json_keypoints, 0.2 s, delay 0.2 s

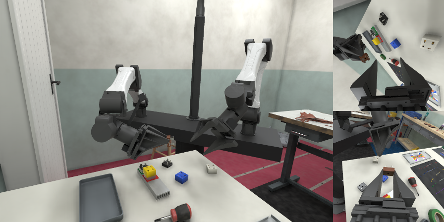R 477 61 143, -27 87 -40, 92 35 14, 28. L 401 153 109, 66 -43 -62, -22 68 -70, 62. Camera 967 287 379, -88 -40 -26, -42 91 2
{"right": {"points": [509.0, -43.9, 191.7, 454.4, 52.6, 139.9, 498.6, 69.4, 146.8]}, "left": {"points": [322.6, 204.4, 182.9, 392.4, 180.5, 79.8, 410.3, 125.0, 137.3]}}

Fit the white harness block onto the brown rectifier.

{"right": {"points": [509.1, -43.9, 191.6, 459.1, 54.3, 140.6, 494.1, 67.7, 146.0]}, "left": {"points": [310.8, 189.7, 186.8, 369.1, 197.5, 74.5, 396.4, 131.0, 113.9]}}
